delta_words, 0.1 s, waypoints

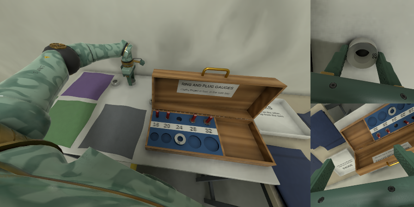R 268 -20 49, 4 99 12, -92 -1 39, 110. L -161 459 560, -1 100 0, -15 0 -99, 52. Base. Head 23 52. Camera 480, 0 78 62, 100 0 0

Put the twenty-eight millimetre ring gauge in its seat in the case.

R down 1 tipaway 0 L left 2 up 41 near 12 tipaway 0 close 10 B500500500 E500501
